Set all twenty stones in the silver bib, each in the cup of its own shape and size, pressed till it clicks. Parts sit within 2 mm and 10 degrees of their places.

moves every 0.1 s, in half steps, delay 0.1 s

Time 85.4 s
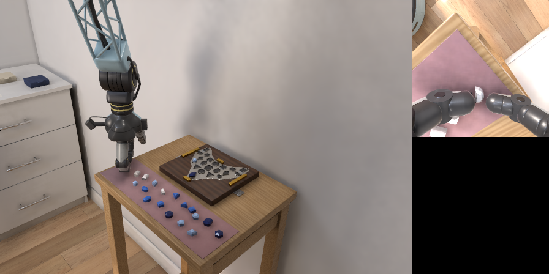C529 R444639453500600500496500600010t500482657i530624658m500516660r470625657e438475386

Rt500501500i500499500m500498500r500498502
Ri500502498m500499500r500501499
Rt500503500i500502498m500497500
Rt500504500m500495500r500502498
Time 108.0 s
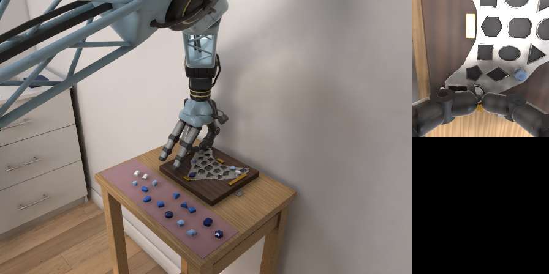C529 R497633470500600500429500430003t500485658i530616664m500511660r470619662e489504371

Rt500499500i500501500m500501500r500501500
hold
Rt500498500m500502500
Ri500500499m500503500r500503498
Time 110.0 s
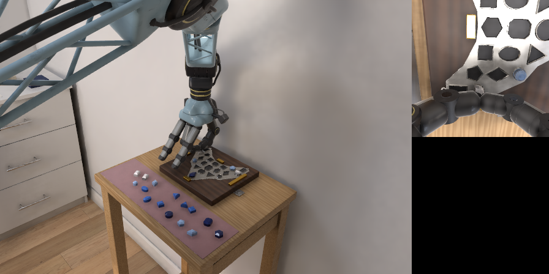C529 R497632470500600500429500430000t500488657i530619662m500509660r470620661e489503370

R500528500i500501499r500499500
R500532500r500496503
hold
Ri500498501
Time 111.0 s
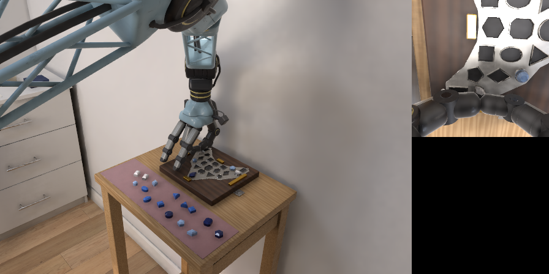C529 R497633470500600500429501430000t500489655i530616664m500509657r470616664e488504371

R491490486t500492502i500506496m500508502r500506495
R476488462500502500500t500488503i500508494m500513502r500508493
R461490435500506500500t500490501m500512501
R448494413500508500500i500503497m500507500
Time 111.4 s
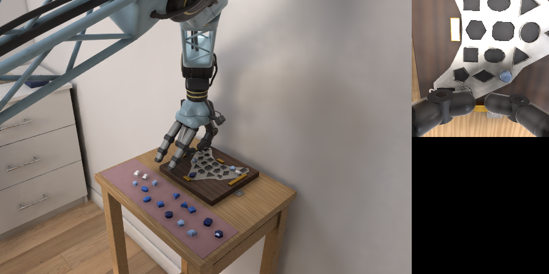C529 R494631464500600500428501431013t500480658i530622659m500517660r470622659e489500368

R439498401499508502500
R434500395499508502500
R432500394499510502500
R435500393499510502500e481438463
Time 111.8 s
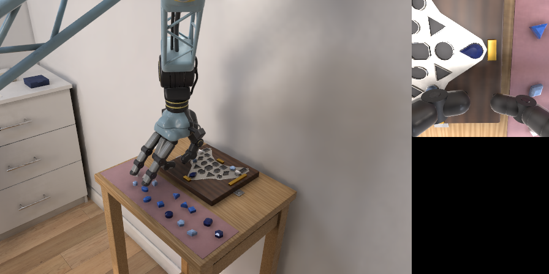C529 R480631443501600501423501436022t500476658i530624657m500521660r470624657e486484360

R437502395499508502500
R442510404499508502500
R449518421498506503500
R467520448496504502500
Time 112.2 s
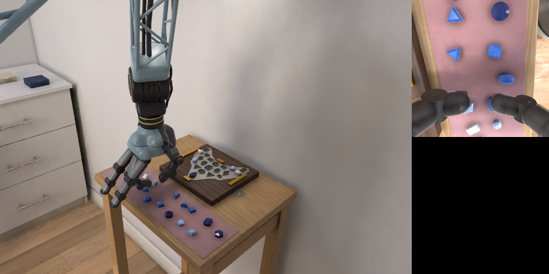C529 R467632422501600501419501441022t500476658i530624657m500521660r470624657e480471353

R484516471
R493508490
hold
R500500500500500500500
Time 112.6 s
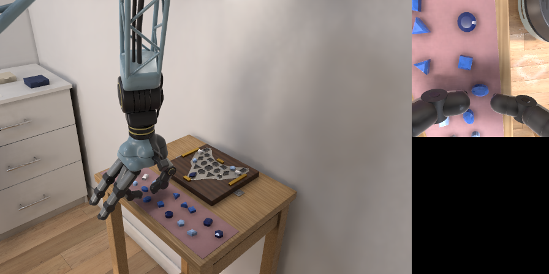C529 R464635417500600500419500442022t500476658i530624657m500521660r470624657e478469354

hold
hold
R500504500
R500510500500498500500
R499514502
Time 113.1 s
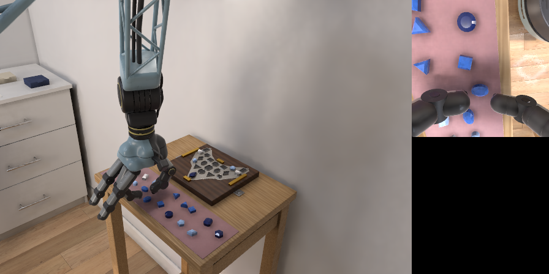C529 R464635416500600500419500442022t500476658i530624657m500521660r470624657e478469354

R500516500t500502500m500499500
R500512500t500503499i500499501m500498499r500499501
R500506500i500496504r500497503
Rt500500499i500501500m500500501r500501500
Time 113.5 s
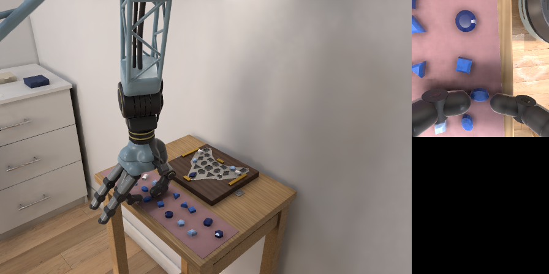C529 R464638417500600500419500441020t500477658i530624657m500521660r470624657e478471356

Rt500501500i500498501m500499500r500498502
Rt500500501i500502498m500500501r500501499
Rt500504501m500496500r500501499
Rt500504500m500495500
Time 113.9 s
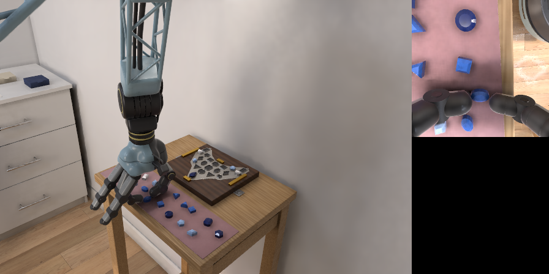C529 R464638417500600500419500441018t500479657i530620661m500520660r470623659e478471356

Rt500505500m500495500
Rt500500499m500499499
Ri500501499m500498499r500497503
Ri500499501m500498498r500494505
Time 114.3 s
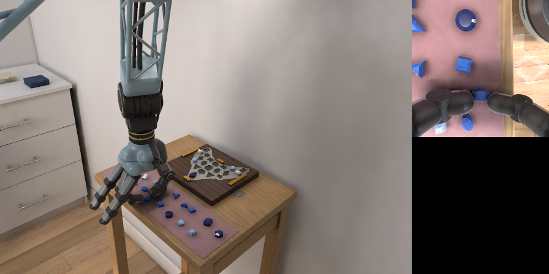C529 R464638417500600500419500441014t500480658i530622659m500518660r470625657e478471356

Rt500501499i500498501m500497499
Ri500499501m500498499r500497503
Rr500497503
Ri500496503
